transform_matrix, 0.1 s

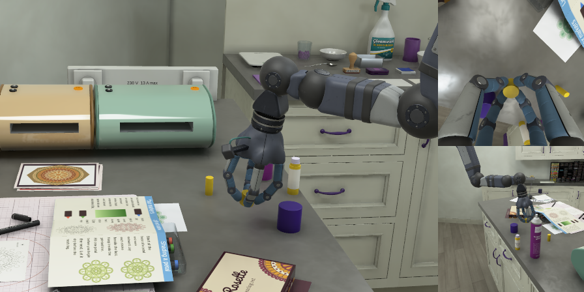R 264 297 68, 13 14 -98, 98 -18 10, 20, tips 0 -18 146, 18 0 146, 0 19 145, -19 1 146. Base. Camera -1001 613 619, 93 -19 -33, -18 -98 5
matrix: 0.160 0.979 0.129 0.264 0.974 -0.178 0.138 0.297 0.158 0.104 -0.982 0.068; gripper: 0.020; thumb: 0.000 -0.018 0.146; index: 0.018 0.000 0.146; middle: 0.000 0.019 0.145; ring: -0.019 0.001 0.146
base: 0.000 0.000 0.000

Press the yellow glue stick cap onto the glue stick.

matrix: 0.193 0.963 0.187 0.283 0.957 -0.226 0.181 0.282 0.216 0.145 -0.966 0.079; gripper: 0.005; thumb: 0.000 0.010 0.129; index: -0.019 0.001 0.118; middle: 0.000 -0.019 0.118; ring: 0.020 -0.001 0.117
